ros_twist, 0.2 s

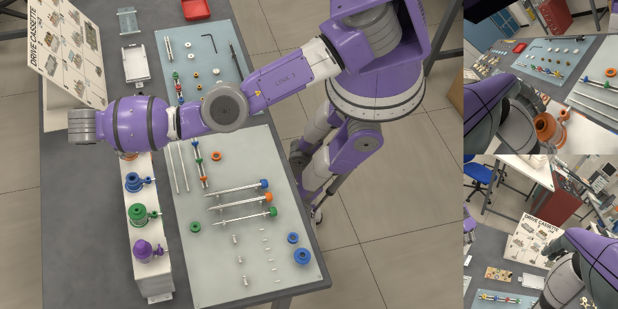R 355 3 480, 0 0 -100, 100 0 0, 96, tips 15 -12 123, 21 106 124, 4 106 125, -13 107 122. L 525 262 158, 0 0 -100, 13 99 0, 49, tips 15 -15 124, 24 -79 126, 6 -79 125, -10 -40 64. Base. Camera 191 944 1141, 6 -57 -82, -99 -11 0

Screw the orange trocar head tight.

right_twist: {linear: {x: 0.000, y: 0.000, z: 0.000}, angular: {x: 0.00, y: 0.00, z: 0.00}}
right_gripper: {position: 0.096}
right_thumb: {thumb_x: 0.000, thumb_y: 0.000, thumb_z: 0.000}
right_index: {index_x: 0.000, index_y: 0.000, index_z: 0.000}
right_middle: {middle_x: 0.000, middle_y: 0.000, middle_z: 0.000}
right_ring: {ring_x: 0.000, ring_y: 0.000, ring_z: 0.000}
left_twist: {linear: {x: 0.000, y: 0.000, z: -0.005}, angular: {x: 0.00, y: 0.00, z: 1.19}}
left_gripper: {position: 0.050}
left_thumb: {thumb_x: 0.000, thumb_y: 0.000, thumb_z: 0.000}
left_index: {index_x: 0.000, index_y: 0.000, index_z: 0.000}
left_middle: {middle_x: 0.000, middle_y: 0.000, middle_z: 0.000}
left_ring: {ring_x: 0.000, ring_y: 0.000, ring_z: 0.000}
cmd_vel: {linear: {x: 0.000, y: 0.000}, angular: {z: 0.00}}
